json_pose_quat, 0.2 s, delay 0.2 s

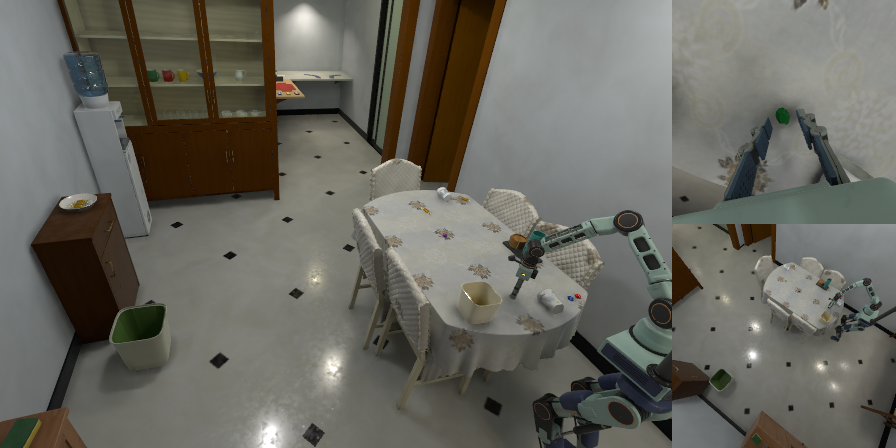R 534 97 809, 0 0 -100, 49 -87 0, 46. Base. Camera -307 1501 2031, 76 -35 -55, -38 -92 6
{"arm": {"position": [0.534, 0.097, 0.809], "rotation": [0.000, -0.967, -0.255, -0.002], "gripper": 0.046}, "base": [0.000, 0.000, 0.000]}

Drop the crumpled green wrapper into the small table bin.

{"arm": {"position": [0.534, 0.098, 0.791], "rotation": [0.002, -0.967, -0.254, -0.002], "gripper": 0.040}}
